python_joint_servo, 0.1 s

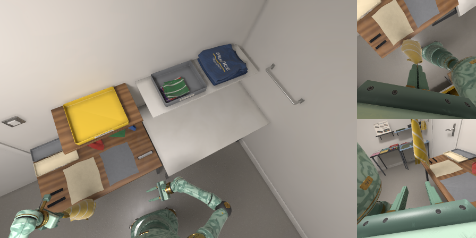R joints 19 51 -39 120 121 -58 -47, 328 -83 1084, 0 93 -37, 100 0 0, 45. L joints 103 72 -78 111 156 -133 55, 376 345 1273, -1 -13 -99, -61 -79 11, 2. Torso joints 468. Base. Camera 284 -157 2344, 35 -19 -92, -32 -94 7
right.servo_j([0.326, 0.896, -0.677, 2.101, 2.114, -1.007, -0.825])
right.gripper.move(0.045)
left.servo_j([1.805, 1.249, -1.367, 1.935, 2.727, -2.313, 0.953])
left.gripper.move(0.002)
torso.move(0.468)
base.move(0.000, 0.000, 0.000)

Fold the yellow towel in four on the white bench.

right.servo_j([0.324, 0.898, -0.674, 2.099, 2.120, -1.008, -0.830])
left.servo_j([1.807, 1.245, -1.368, 1.935, 2.728, -2.313, 0.957])
left.gripper.move(0.003)
base.move(0.008, -0.053, 0.011)
